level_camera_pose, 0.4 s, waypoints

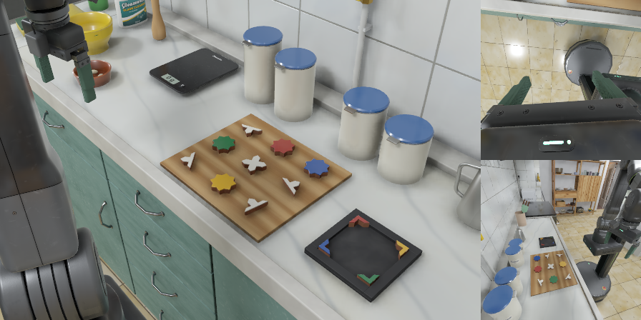R -326 490 824, 0 100 0, 80 0 -60, 110. Base. Camera 773, -1 63 77, 100 2 0
R418622456500600500580500440110 B500500500

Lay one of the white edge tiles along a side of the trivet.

R454625463500600500573500432110
